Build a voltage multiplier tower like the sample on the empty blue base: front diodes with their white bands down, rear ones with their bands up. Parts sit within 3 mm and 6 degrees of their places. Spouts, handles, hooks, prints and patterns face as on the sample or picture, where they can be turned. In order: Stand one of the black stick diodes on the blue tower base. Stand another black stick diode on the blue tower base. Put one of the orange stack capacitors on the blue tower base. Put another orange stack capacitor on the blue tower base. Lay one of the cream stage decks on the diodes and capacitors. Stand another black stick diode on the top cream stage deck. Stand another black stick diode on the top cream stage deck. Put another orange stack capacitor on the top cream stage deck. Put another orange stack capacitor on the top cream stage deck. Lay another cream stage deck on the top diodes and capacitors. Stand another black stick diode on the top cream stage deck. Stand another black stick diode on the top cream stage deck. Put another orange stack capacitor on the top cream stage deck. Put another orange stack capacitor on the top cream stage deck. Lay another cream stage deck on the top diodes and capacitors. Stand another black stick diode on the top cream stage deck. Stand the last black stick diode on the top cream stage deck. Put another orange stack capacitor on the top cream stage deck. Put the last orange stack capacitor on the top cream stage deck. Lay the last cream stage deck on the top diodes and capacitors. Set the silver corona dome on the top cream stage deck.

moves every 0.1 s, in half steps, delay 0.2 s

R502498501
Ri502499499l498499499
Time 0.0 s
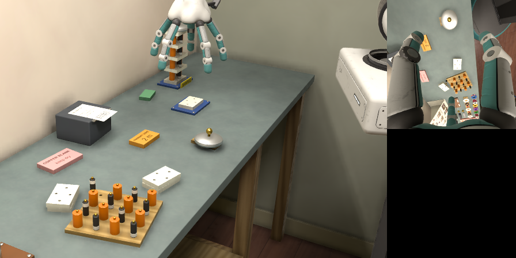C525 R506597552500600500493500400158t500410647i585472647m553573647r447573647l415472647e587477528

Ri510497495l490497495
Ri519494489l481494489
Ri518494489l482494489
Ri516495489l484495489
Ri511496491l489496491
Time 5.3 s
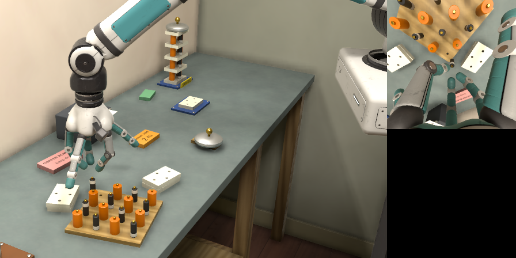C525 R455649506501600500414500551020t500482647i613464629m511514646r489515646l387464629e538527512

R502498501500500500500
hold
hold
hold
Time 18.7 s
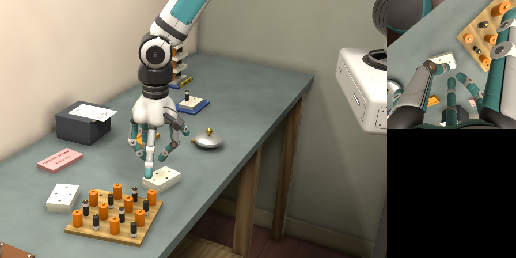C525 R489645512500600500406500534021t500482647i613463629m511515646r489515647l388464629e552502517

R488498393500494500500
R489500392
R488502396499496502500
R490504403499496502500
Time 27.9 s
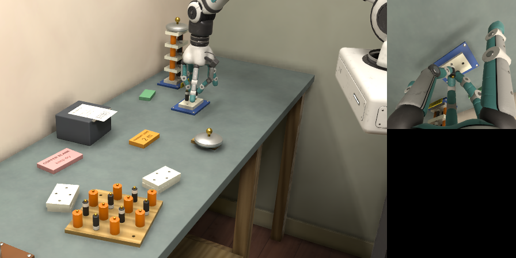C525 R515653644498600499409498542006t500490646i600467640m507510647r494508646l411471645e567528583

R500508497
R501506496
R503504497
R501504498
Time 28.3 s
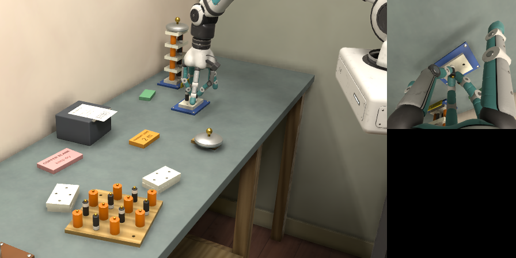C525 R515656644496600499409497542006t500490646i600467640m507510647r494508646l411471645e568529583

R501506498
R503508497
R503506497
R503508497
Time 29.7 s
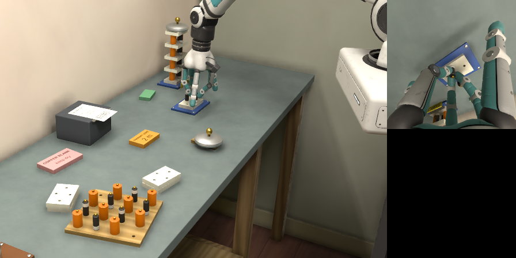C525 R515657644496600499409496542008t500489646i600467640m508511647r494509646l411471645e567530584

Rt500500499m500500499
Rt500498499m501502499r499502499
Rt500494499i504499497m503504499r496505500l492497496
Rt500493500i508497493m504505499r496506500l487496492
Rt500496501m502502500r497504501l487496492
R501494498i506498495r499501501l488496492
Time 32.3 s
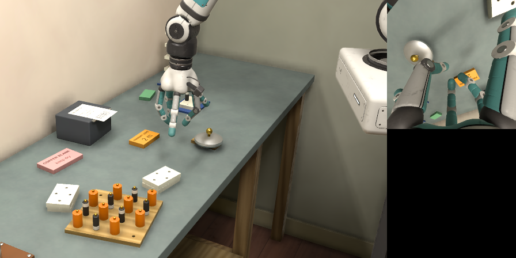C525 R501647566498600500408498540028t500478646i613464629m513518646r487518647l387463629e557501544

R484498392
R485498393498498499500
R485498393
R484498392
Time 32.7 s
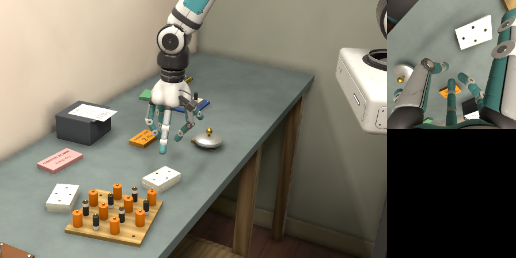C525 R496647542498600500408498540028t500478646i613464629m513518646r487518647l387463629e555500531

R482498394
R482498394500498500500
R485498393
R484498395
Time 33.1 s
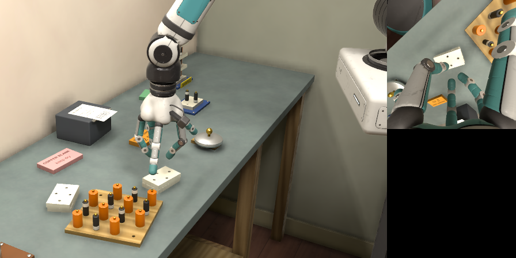C525 R492647518499600500408499539028t500478646i613463629m513518646r487518647l387463629e553501519

R484498395
R484500395498498499500
R484502403
R489504417
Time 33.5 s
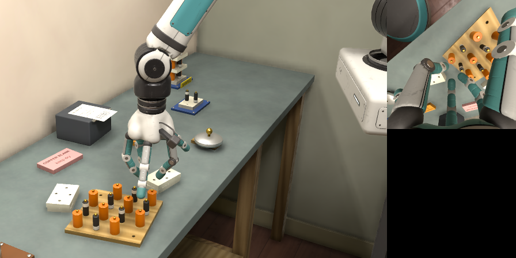C525 R488647495499600501408499538028t500478646i613464629m513518646r487518647l387463629e551504506

R494508445
R498510472
R499508492
hold
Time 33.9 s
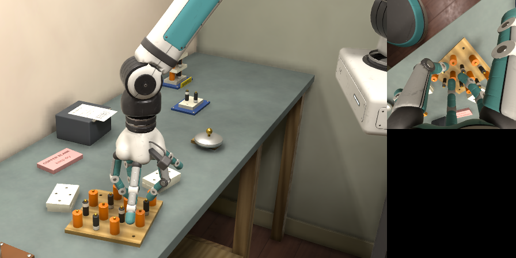C525 R485648477500600501407500537028t500478646i613463629m513518646r487518647l387463629e550509497

hold
hold
hold
hold
R502496504
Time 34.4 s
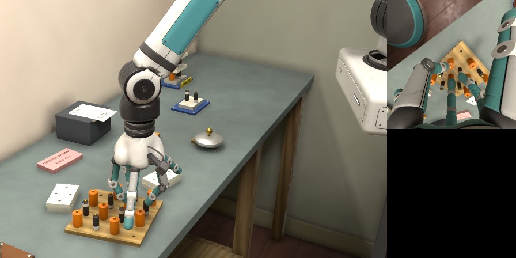C525 R485649475500600500407500537028t500478646i613463629m513518646r487518647l387463629e549510496

hold
R502498504
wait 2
R503508503
R504522501
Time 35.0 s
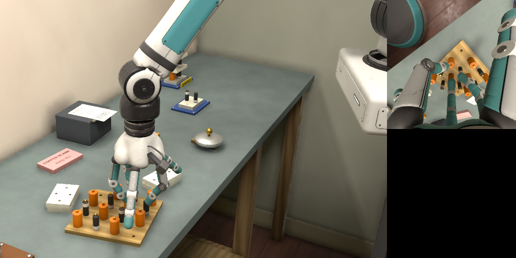C525 R485649476500600500407500537028t500478646i613463629m513518646r487518647l387463629e549510496

R503534503
R502536501
R502530501
R502520501
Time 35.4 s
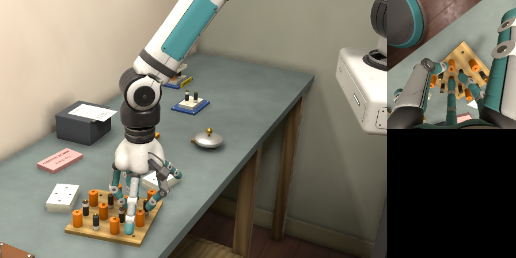C525 R485654476500600500407500537028t500478646i613463629m513518646r487518647l387463629e548513496

R503510503
hold
hold
Rt500501500m499499500r501499500
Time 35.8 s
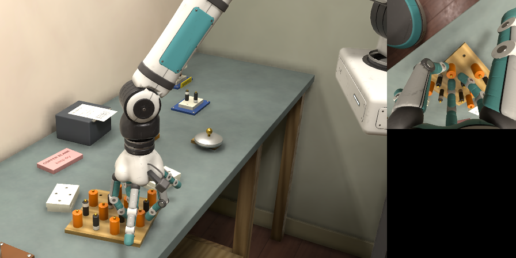C525 R485659476500600500407500537028t500478646i613463629m513518646r487518647l387463629e546517495

Rt500505500m497497500r503496500
hold
Rt500505500m497496500r503496500
Rt500505500m497496500r503496500
Rt500499500m497496500r503496500
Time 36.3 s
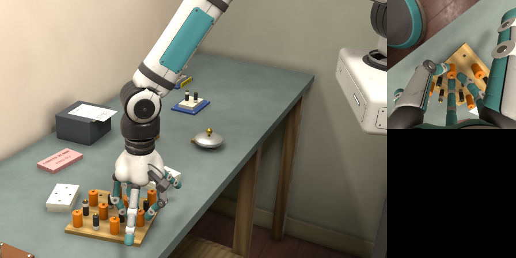C525 R485659476500600500407500537022t500482647i613463629m511516647r489516647l387463629e546517495

R502498501t500506497i499500501m497496497r503496497
Rt500516490i496501504m492489492r507490492l503501503
R502496501t500524484i494502505m489484487r511485488l506502505
R502482501t500517489i493502506m492488491r507490492l506502506
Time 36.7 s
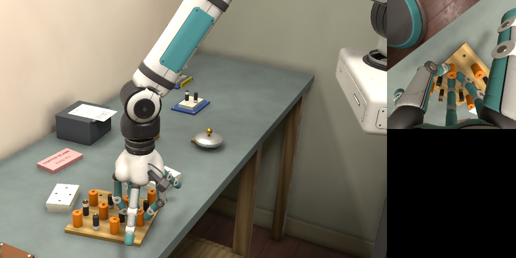C525 R485659476500600500407500537016t500482647i613463629m510513647r491512647l387463629e546517495

R502462504t500515491i494502505m493489492r507490493l506502505
R504438517500502500500t500516491i494502505m492488492l506502505
R507424532500504500500t500517489i494502505m491487491r508489492l506502505
R511426559500504500500t500518489m491486491r508488492l506502504
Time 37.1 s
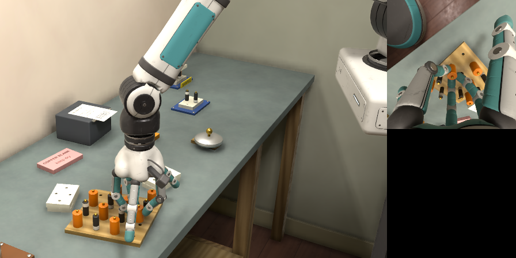C525 R485656476500600500407500537014t500485646i606466635m509513646r492512645l394465635e547514496

R514438583500504500500l503501502
R517456598498506499500l502501501
R518470604l504501502
R518480606501504498500
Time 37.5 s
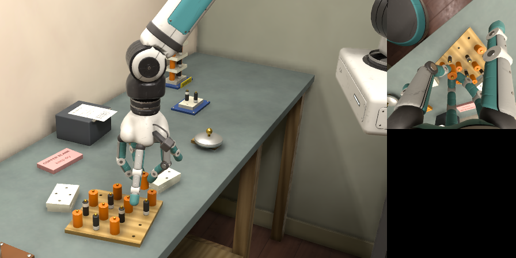C525 R487641488499600500408499540014t500485646i600467640m509513646r492512645l401468640e554502503

R518486606503506500500t500519488m491485489r508487491l505502503
R518492606t500518489m491486490r508488492l505502503
R519492608500504500500t500517489
R518492609500506500500
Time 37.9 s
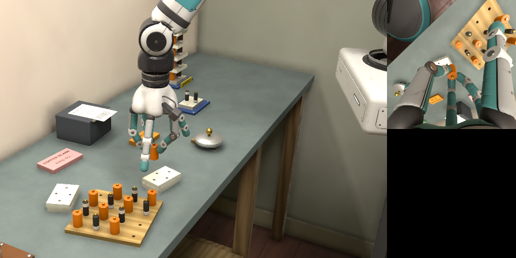C525 R490636510500600500410500544014t500485646i600467640m509513646r492512645l405469642e557496515

R518492609500506500500t500518489
R518492606503504500500t500519488m491485490
R518492606503504500500t500518489
R519492608500506500500t500519488
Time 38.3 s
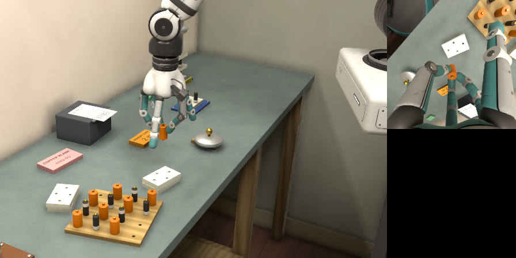C525 R494635534500600499412500547014t500485646i600467640m509513646r492512645l408470644e560494526

R519492608500506500500t500518489
R518492606500504500500m492486491
R518492606501504498500
R519492608503506500500
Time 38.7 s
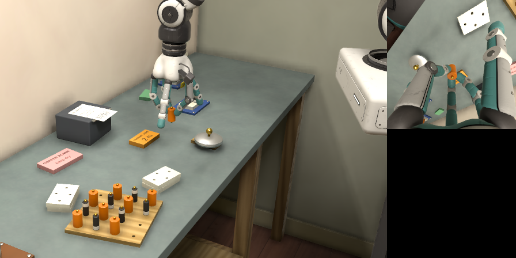C525 R498633557500600499414500550014t500485646i600467640m509513646r492512645l408470644e562494537

R516492608502506501500
R518492606500506500500r507489493
R518492606
R518492606503504500500
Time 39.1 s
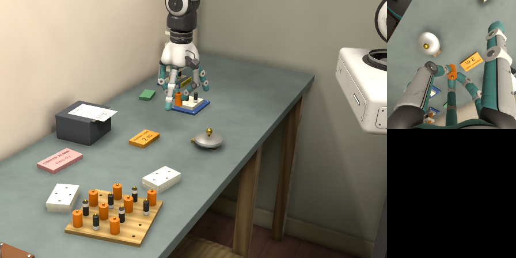C525 R502632580500600500415500553014t500485646i600467640m509513646r492512645l408470644e565496548

R519492605502506501500
R519492605502506501500t500519488m491484490r508488492
R518492606501504498500t500518489m492485491r507489493
R516494605501504498500m492485490
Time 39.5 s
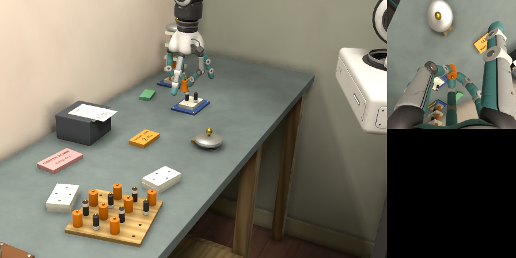C525 R506631604500600500417500556014t500485646i600467640m509513646r492512645l408470644e567500559

R518498604502506501500
R518506604502506501500
R519518602
R517538592500504500500t500519488m491484489r507488492
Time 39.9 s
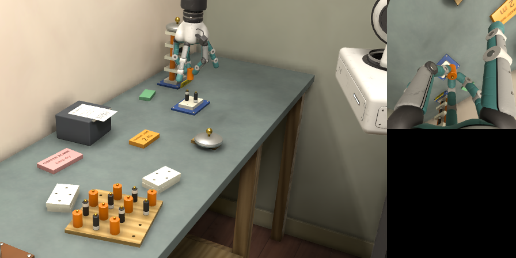C525 R509630627500600500420500559014t500485646i600467640m510513646r492512645l408470644e569507569

R514556580502506501500t500521486m490483488r509486491
R511572556503506500500t500523484m488481486r510484489
R507576532503504500500t500525483m488480485r511483488
R503562513
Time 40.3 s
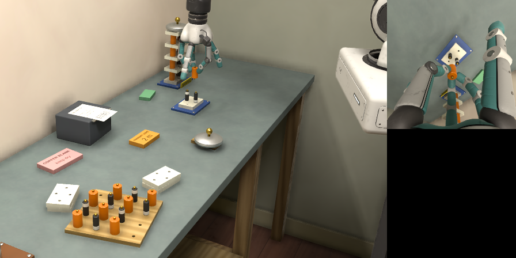C525 R513638648500600499422501562014t500485646i600468640m510513646r492512645l408470644e569522581

R502538504502502501500t500524483r510484488
R501516498t500522485m489482487r509485490l501500500
Rt500517489i499500501m492485490r506489493
Rl501500500
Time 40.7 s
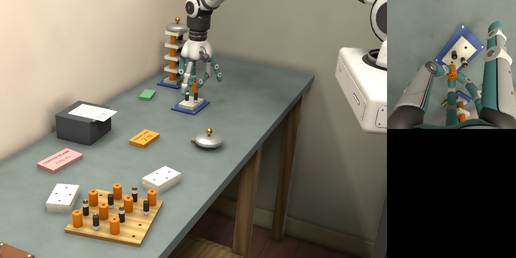C525 R514652653500600500423501564014t500485645i600468640m510513646r492512645l408470644e567534585

Rl502501501
hold
hold
R501498496
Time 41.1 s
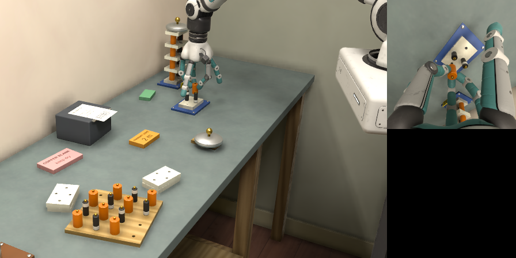C525 R514652652500600500423500564014t500485646i598468642m510513646r492512645l411471645e567534585

hold
R501496496
hold
hold
hold
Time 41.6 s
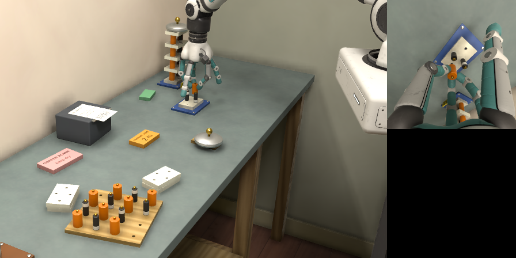C525 R514652652500600500423500564014t500485646i597468642m510513646r492512645l411471646e567534585

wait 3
R504504498502500504500
R506510500502500507500
R506512500500500506500
R503510500
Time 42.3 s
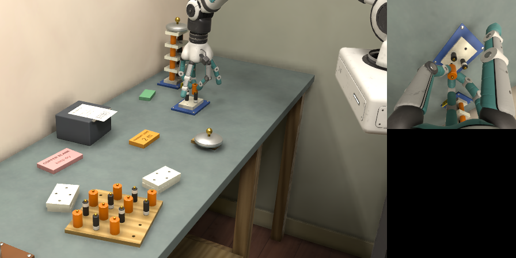C525 R514653652498600501423498564014t500485646i597468642m510513646r492512645l411471646e567534585

R501508498
R501506498
R503504497
R503506497
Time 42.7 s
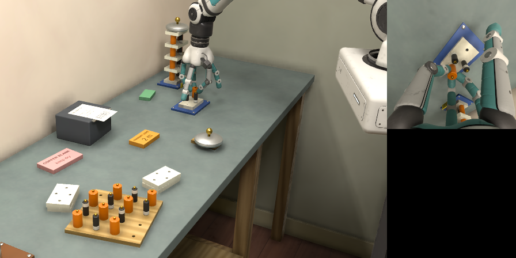C525 R514656652497600501423497564014t500485646i597468642m510513646r492512645l411471646e568535586

R503508497t501520487i502500498m490483488r507488492
R503510497t501522485m489481486r509486490
R503512497t501525482m487479484r510484488
R503514497t501525482
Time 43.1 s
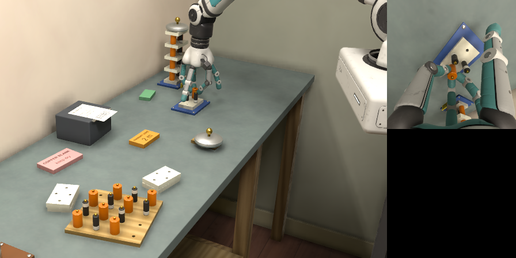C525 R514657652497600501423497564014t500485645i597469642m510513646r492512645l411471646e568535586

Rt501525482
R504512495t501525482m487479483r510483488
Rt501525482m487478483r511483488
Rt501525482
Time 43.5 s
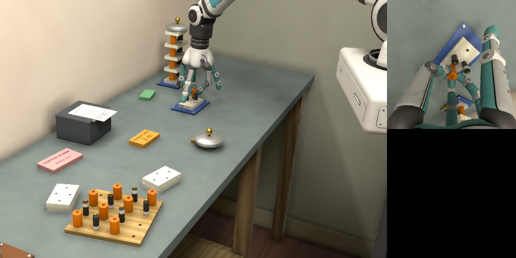C525 R514657652496600501423497564013t500486645i595469643m509513645r492512645l411471646e567536586

Rt501525482
R504514495
R504518495
hold
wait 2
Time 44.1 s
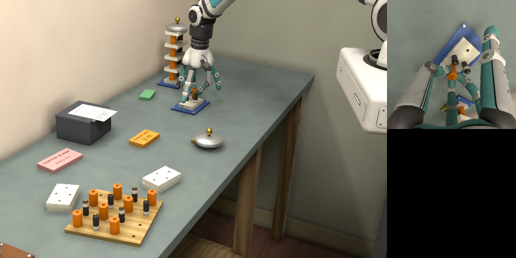C525 R514658652496600501423496564013t500486645i595470643m509513645r492512645l411471646e567536586

R504520495
R505522494
R505522494m486480485r513481485
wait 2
R504508495
R503498497t500519487i504498497m489485489r510485489
R503498497t500507496i501499499m496494497r504495497
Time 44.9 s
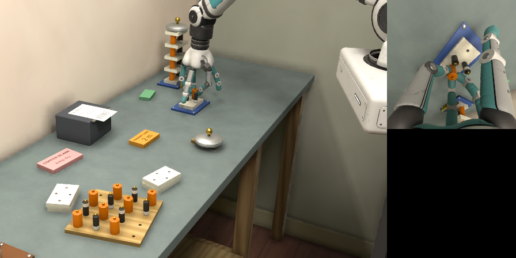C525 R514658652496600501423496564013t500486645i595470643m509513645r492512645l411471646e567536586

R503498497t500500499i501500500m500500499r500501500
Rt500500499m500501500
Ri502500499r500500499
Rt500500499m500500499r500500499
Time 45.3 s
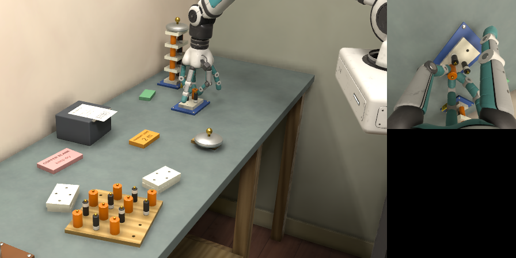C525 R514657652497600501423497564016t500484645i593470644m510514646r492513646l411471646e568536586

Rt500497500i503499498m502502500r497503500l496499498
Rt500496500i503499498m502502500r497503500
R501494498t500498500m502502500l496499498
R501480498t500499501i506498496l492497496
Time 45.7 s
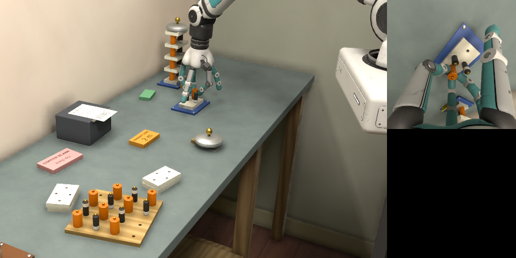C525 R514658652497600501423497564021t500482645i596469643m511516646r490515645l410471645e568536586

R501464496t500499501m501501501r499501501l487496492
R500452482500498500500t500498501i509497493r499501501l488496492
R497448461500494500500t500498501r499501501l488496490
R491456430500492500500i510496492l491497492
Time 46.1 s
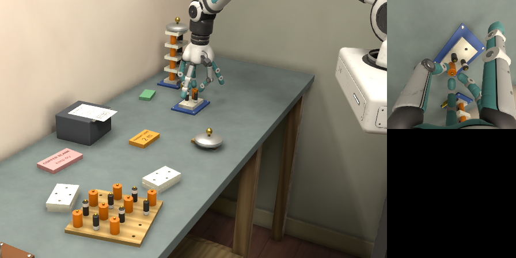C525 R514653652497600501423497564026t500480646i601468640m513518646r488517646l399468639e568533585

R488470406500492500500i510496491
R487482395500492500500l496498497
R486490392498490499500i507498494
R488496390498490499500i504499496
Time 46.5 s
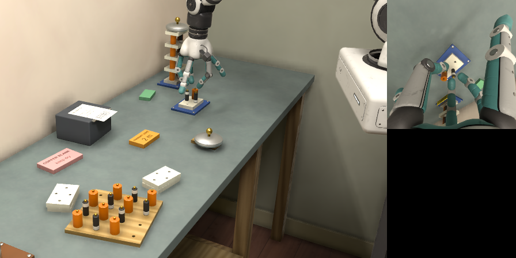C525 R511645636497600501420497560028t500478647i608465634m513518647r488518646l389464630e567519578

R488498390498490499500i504499496
R485498391498490499500
R485500391500492500500
R486500392500492500500
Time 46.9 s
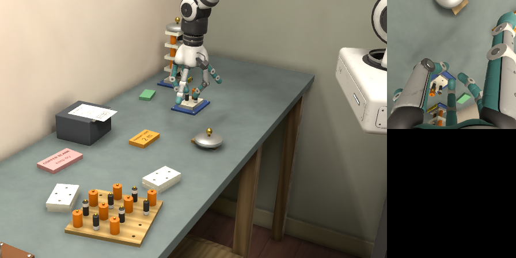C525 R508644612497600500416498554028t500478647i610464632m513518647r488518646l387463629e565510567

R486500392498490499500
R486500392498490499500
R486500392500492500500
R486500392500492500500
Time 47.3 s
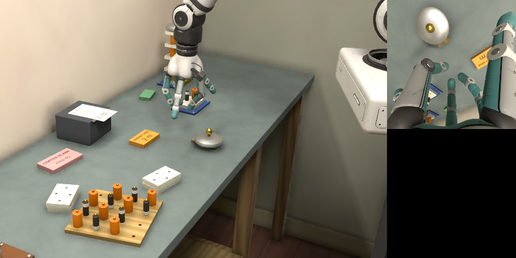C525 R504645588498600500412498548028t500478647i610464632m513518647r488518646l387463629e561504556

R486500392498490499500
R488500393498490499500
R488500393497490500500
R486500392497490500500
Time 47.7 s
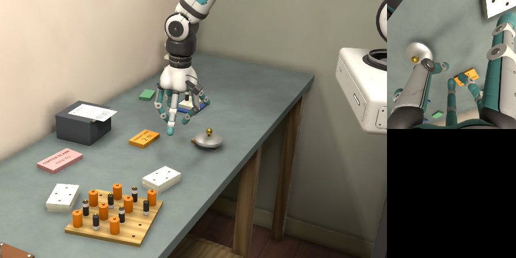C525 R500645565499600501409499541028t500478647i610464632m513518647r488518646l387463629e558501544

R485500393500492500500
R486500392500492500500
R488500393498490499500
R487500395498490499500
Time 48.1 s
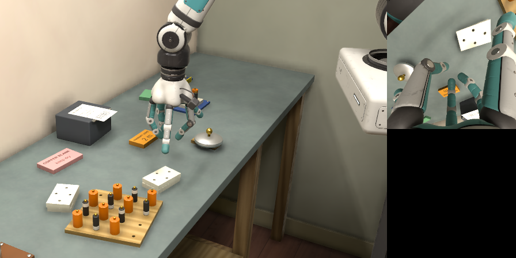C525 R497645541499600501406499535028t500478647i610464632m513518647r488518646l387463629e556499532

R487502395498490499500
R487502395499490502500
R485502396499492502500
R487504403498492499500
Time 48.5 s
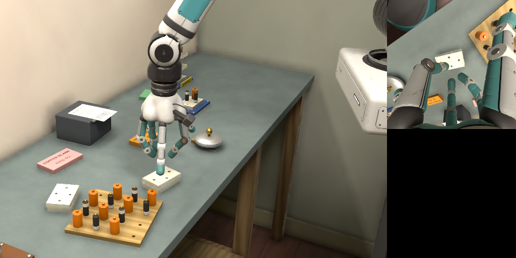C525 R493646517500600501404500528028t500478647i610464632m513518647r488518646l387463629e553500519

R490506416498492499500
R494510445
R498510472499498502500
R501508493
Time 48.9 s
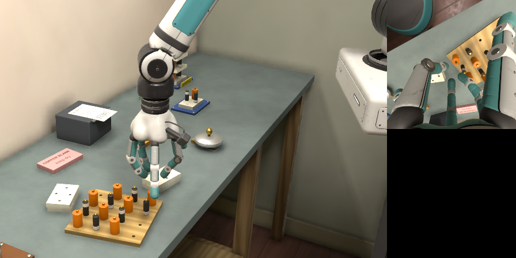C525 R490648497500600501403500523028t500478647i610464632m513518647r488518646l387463629e552503508

hold
hold
R502496501
hold
